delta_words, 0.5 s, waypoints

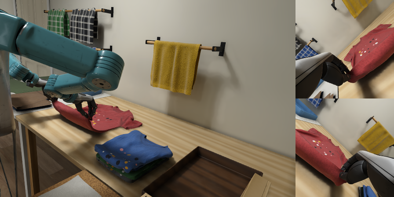R -244 360 869, 16 97 20, 61 -26 75, 0, tips 16 43 123, 20 57 125, 4 56 124. L -484 361 1061, 16 97 20, -61 26 -75, 0, tips 17 -42 123, 22 -56 125, 4 -56 125. Base. Camera 462, 2 28 96, 100 -8 0

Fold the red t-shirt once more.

R left 28 down 42 near 35 tipnear 2 tipleft 2t501510496i500490496m500497499 L left 29 down 43 near 35 tipnear 2 tipleft 2t501487495i499511496m500505498 B500500500
